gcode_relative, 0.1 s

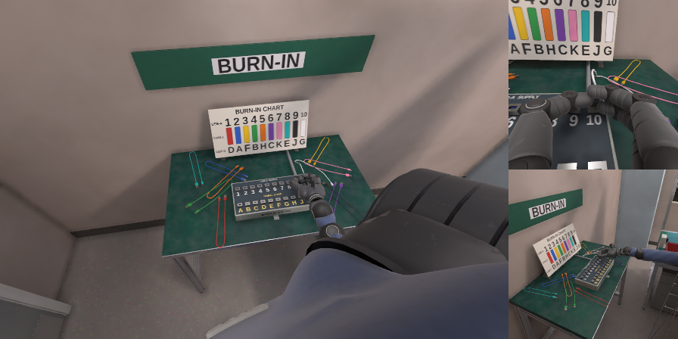R 534 -624 87, 80 -46 -38, -50 -86 -2, 0, tips 0 -11 158, 15 -1 158, -15 17 164. Base. Head -35 50. Camera 113 -50 952, 53 -36 -77, -57 -82 0

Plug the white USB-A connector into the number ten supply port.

G91 G1 X0.4 Y0.4 Z4.4
